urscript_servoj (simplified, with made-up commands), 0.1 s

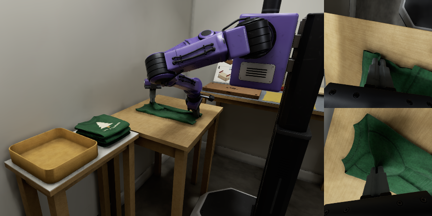R joints 90 5 57 56 89 75 76, 592 -43 787, 0 0 -100, -77 -64 0, 3. L joints 70 23 69 110 -110 -48 110, 323 -83 743, 0 -50 -87, 0 87 -50, 4. Torso joints 734. Base. Camera -11 920 1149, 46 -82 -34, -87 -50 4
right: servoj([1.5770, 0.0796, 1.0000, 0.9728, 1.5581, 1.3050, 1.3207])
right: rq_move(247)
left: servoj([1.2243, 0.4049, 1.2087, 1.9243, -1.9114, -0.8388, 1.9195])
left: rq_move(245)
set_torso([0.734])
set_base([0.000, 0.000, 0.0000])

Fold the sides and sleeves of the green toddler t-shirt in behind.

right: servoj([1.5836, 0.0852, 1.0005, 0.9832, 1.5582, 1.3084, 1.3215])
right: rq_move(242)
left: servoj([1.2241, 0.4049, 1.2087, 1.9247, -1.9128, -0.8389, 1.9202])
left: rq_move(241)
